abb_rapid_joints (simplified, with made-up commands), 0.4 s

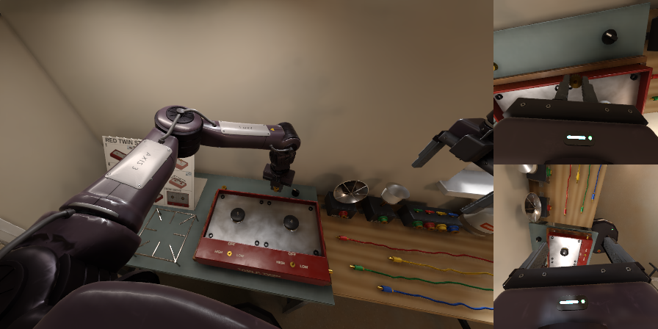R joints 155 31 -147 96 -74 50 -162, 488 -272 417, 0 0 -100, -90 -44 0, 110. L joints 92 15 -110 71 -68 2 146, 584 71 120, 13 0 -99, -3 -100 0, 23. Torso joints 779. Base. Camera 132 29 693, 66 26 -70, 36 -93 0
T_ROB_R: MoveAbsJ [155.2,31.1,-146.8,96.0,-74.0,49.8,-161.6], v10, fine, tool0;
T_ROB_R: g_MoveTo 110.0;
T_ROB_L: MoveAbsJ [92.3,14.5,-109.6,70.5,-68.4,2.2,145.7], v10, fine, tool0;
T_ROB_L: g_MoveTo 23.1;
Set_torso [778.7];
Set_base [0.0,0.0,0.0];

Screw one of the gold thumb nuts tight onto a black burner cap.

T_ROB_R: MoveAbsJ [154.9,31.3,-146.7,96.1,-73.8,49.5,-161.4], v10, fine, tool0;
T_ROB_L: MoveAbsJ [93.1,12.0,-107.7,87.0,-69.5,-2.3,150.0], v300, fine, tool0;
T_ROB_L: g_MoveTo 12.0;
Set_torso [781.0];
Set_base [0.0,0.1,0.0];
